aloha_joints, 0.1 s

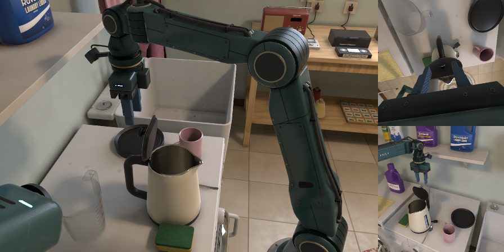R joints -22 18 77 2 85 -25, 425 170 1182, 0 0 -100, 71 -70 0, 46. Camera -141 417 1604, 64 -46 -61, -59 -81 -1
[-0.386, 0.321, 1.338, 0.029, 1.482, -0.435, 0.42]

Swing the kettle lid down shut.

[-0.384, 0.318, 1.350, 0.026, 1.473, -0.433, 0.42]
